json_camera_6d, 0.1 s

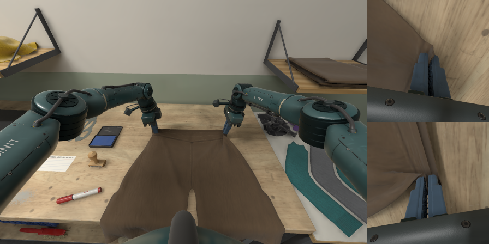R 202 41 710, -14 76 63, -2 -64 77, 4. L -130 39 705, 13 76 64, 0 -64 77, 3. Base. Head 0 40. Camera 1196, 0 -76 -65
{"right": {"position": [0.202, 0.041, 0.710], "rotation": [-0.990, -0.092, -0.105, -0.022, -0.640, 0.768], "gripper": 0.004}, "left": {"position": [-0.130, 0.039, 0.705], "rotation": [-0.992, 0.096, 0.082, 0.002, -0.641, 0.767], "gripper": 0.003}, "base": [0.000, 0.000, 0.000], "head": [0.000, 0.701]}

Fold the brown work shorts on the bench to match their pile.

{"right": {"position": [0.203, 0.040, 0.709], "rotation": [-0.991, -0.090, -0.103, -0.021, -0.643, 0.765], "gripper": 0.006}, "left": {"position": [-0.130, 0.038, 0.703], "rotation": [-0.992, 0.094, 0.082, 0.002, -0.644, 0.765], "gripper": 0.000}, "base": [-0.002, 0.000, 0.000], "head": [0.000, 0.700]}
